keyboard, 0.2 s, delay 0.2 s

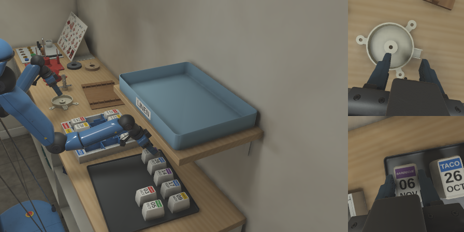R -48 1067 1359, 52 82 23, 41 0 -91, 45. L -635 1030 1823, 34 92 20, 51 0 -86, 55. Base. Camera 1141, 3 54 84, 100 -6 0

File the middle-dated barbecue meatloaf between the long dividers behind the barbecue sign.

R> a1 r30 w1 x3
